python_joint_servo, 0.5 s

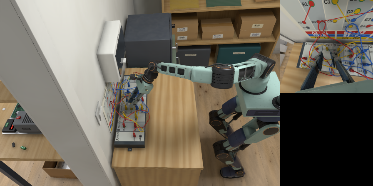R joints -47 64 -71 93 -81 -56 108, 716 94 930, 54 19 -82, 33 -95 -1, 28. Torso joints 333. Base. Camera 506 942 2005, 12 -65 -75, -99 -7 -10
arm.servo_j([-0.820, 1.112, -1.234, 1.622, -1.422, -0.975, 1.883])
arm.gripper.move(0.028)
torso.move(0.333)
base.move(0.000, 0.000, 0.000)

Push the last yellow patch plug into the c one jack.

arm.servo_j([-1.091, 0.944, -1.384, 2.082, -1.380, -0.919, 1.734])
